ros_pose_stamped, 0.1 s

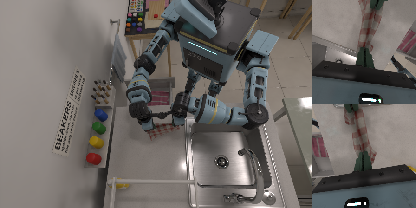R 585 -8 1067, -7 18 -98, 71 70 8, 3. L 503 76 1069, 19 -10 -98, -71 -70 -6, 3. Base. Camera 770 278 1975, -30 -35 -89, -60 79 -11
right_pose: {position: {x: 0.5849, y: -0.0077, z: 1.0670}, orientation: {x: -0.382, y: -0.919, z: -0.071, w: 0.070}}
right_gripper: {position: 0.0025}
left_pose: {position: {x: 0.5034, y: 0.0758, z: 1.0689}, orientation: {x: 0.917, y: -0.385, z: 0.106, w: 0.010}}
left_gripper: {position: 0.0030}
base: {forward: 0.0000, left: 0.0000, turn_left: 0.000}

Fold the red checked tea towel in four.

right_pose: {position: {x: 0.5860, y: -0.0090, z: 1.0672}, orientation: {x: -0.383, y: -0.919, z: -0.070, w: 0.067}}
right_gripper: {position: 0.0032}
left_pose: {position: {x: 0.5032, y: 0.0760, z: 1.0686}, orientation: {x: 0.917, y: -0.385, z: 0.104, w: 0.010}}
left_gripper: {position: 0.0038}
base: {forward: 0.0002, left: 0.0001, turn_left: 0.000}
